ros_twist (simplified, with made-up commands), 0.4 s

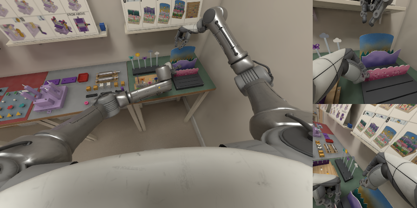R 768 -221 226, 0 30 -96, 75 64 20, 3, tips 16 37 135, 17 65 135, 7 47 80, -11 43 71. L 696 -209 71, 18 -59 -79, -98 -17 -10, 0, tips 18 -46 133, 18 -57 135, 7 -47 71, -11 -45 62. Base. Camera 124 -9 620, 50 -5 -86, -11 -99 0

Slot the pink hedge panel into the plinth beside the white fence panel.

right_twist: {linear: {x: 0.000, y: 0.000, z: 0.000}, angular: {x: 0.00, y: 0.00, z: 0.00}}
right_gripper: {position: 0.003}
right_thumb: {thumb_x: 0.000, thumb_y: 0.000, thumb_z: 0.000}
right_index: {index_x: 0.000, index_y: 0.000, index_z: 0.000}
right_middle: {middle_x: 0.000, middle_y: 0.000, middle_z: 0.000}
right_ring: {ring_x: 0.000, ring_y: 0.000, ring_z: 0.000}
left_twist: {linear: {x: -0.002, y: 0.003, z: 0.097}, angular: {x: -0.02, y: 0.00, z: 0.00}}
left_gripper: {position: 0.000}
left_thumb: {thumb_x: 0.000, thumb_y: 0.000, thumb_z: 0.000}
left_index: {index_x: 0.000, index_y: 0.000, index_z: 0.000}
left_middle: {middle_x: 0.000, middle_y: -0.003, middle_z: -0.007}
left_ring: {ring_x: 0.000, ring_y: -0.006, ring_z: -0.003}
cmd_vel: {linear: {x: 0.000, y: 0.000}, angular: {z: 0.000}}
